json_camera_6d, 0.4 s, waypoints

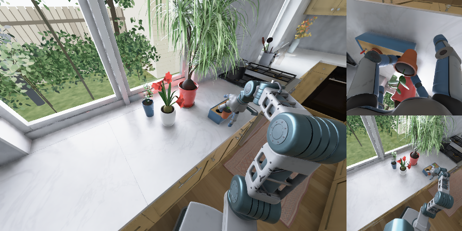R 347 -35 736, -1 29 96, -100 0 -1, 53, tips 0 -35 157, 98 0 156, 0 37 157, -97 0 156. Base. Head 30 43. Camera 1556, 0 -73 -69
{"arm": {"position": [0.347, -0.035, 0.736], "rotation": [0.003, 0.958, -0.285, -1.000, 0.001, -0.010], "gripper": 0.053, "thumb": [0.000, -0.035, 0.157], "index": [0.098, 0.000, 0.156], "middle": [0.000, 0.037, 0.157], "ring": [-0.097, 0.000, 0.156]}, "base": [0.000, 0.000, 0.000], "head": [0.519, 0.758]}

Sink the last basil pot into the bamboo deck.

{"arm": {"position": [0.342, -0.084, 0.801], "rotation": [0.047, 0.964, -0.262, -0.998, 0.036, -0.046], "gripper": 0.039, "thumb": [0.000, -0.025, 0.154], "index": [0.097, 0.000, 0.156], "middle": [0.000, 0.019, 0.150], "ring": [-0.097, 0.000, 0.156]}, "base": [0.000, 0.000, 0.000], "head": [0.519, 0.758]}
